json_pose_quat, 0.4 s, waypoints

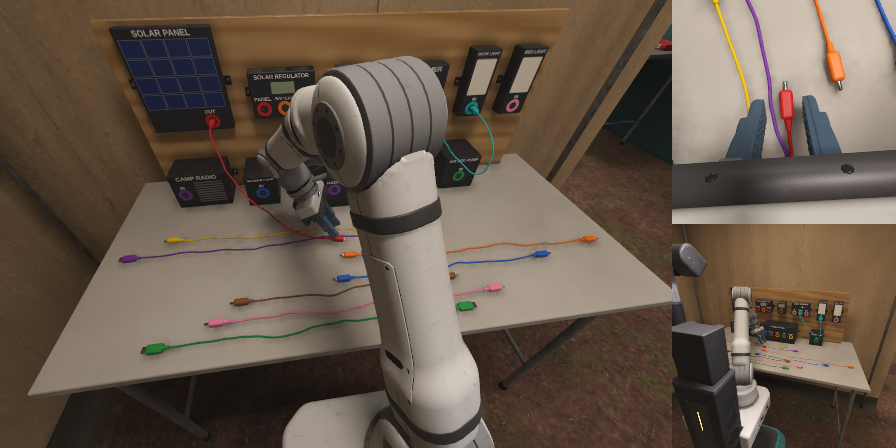R 509 72 46, -12 -49 -86, -97 23 1, 31. Base. Head -8 44. Camera 5 138 550, 71 -10 -70, -14 -99 0
{"arm": {"position": [0.509, 0.072, 0.046], "rotation": [0.209, 0.600, -0.756, 0.161], "gripper": 0.031}, "base": [0.000, 0.000, 0.000], "head": [-0.141, 0.769]}

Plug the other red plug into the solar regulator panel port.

{"arm": {"position": [0.505, 0.066, 0.022], "rotation": [0.208, 0.600, -0.756, 0.161]}}
